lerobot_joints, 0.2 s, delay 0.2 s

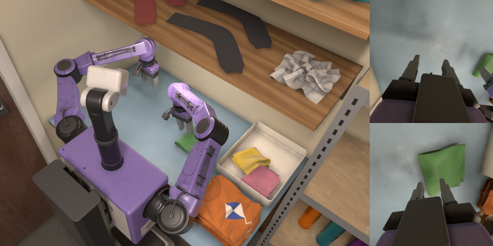R joints 115 -10 56 70 -27 -96 95, 489 54 68, 0 -24 -97, 0 -97 24, 42. L joints 105 60 85 94 -46 -116 72, 539 325 157, 6 0 -100, 0 -100 0, 59. Torso joints 642. Base. Camera -241 -493 1189, 51 39 -76, 64 -77 4
{"right_j1.pos": 115.3, "right_j2.pos": -10.2, "right_j3.pos": 56.4, "right_j4.pos": 69.9, "right_j5.pos": -27.5, "right_j6.pos": -96.0, "right_j7.pos": 95.0, "right_grip.pos": 45, "left_j1.pos": 104.8, "left_j2.pos": 60.4, "left_j3.pos": 85.1, "left_j4.pos": 93.8, "left_j5.pos": -45.7, "left_j6.pos": -115.9, "left_j7.pos": 72.2, "left_grip.pos": 63, "t1.pos": 641.5, "forward.pos": 0.0, "left.pos": 0.0, "turn_left.pos": 0.0}

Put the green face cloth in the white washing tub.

{"right_j1.pos": 111.2, "right_j2.pos": -11.3, "right_j3.pos": 54.6, "right_j4.pos": 69.4, "right_j5.pos": -31.8, "right_j6.pos": -91.5, "right_j7.pos": 94.5, "right_grip.pos": 45, "left_j1.pos": 104.8, "left_j2.pos": 60.3, "left_j3.pos": 85.1, "left_j4.pos": 93.8, "left_j5.pos": -45.7, "left_j6.pos": -115.9, "left_j7.pos": 72.2, "left_grip.pos": 63, "t1.pos": 641.6, "forward.pos": 0.0, "left.pos": 0.0, "turn_left.pos": 0.0}
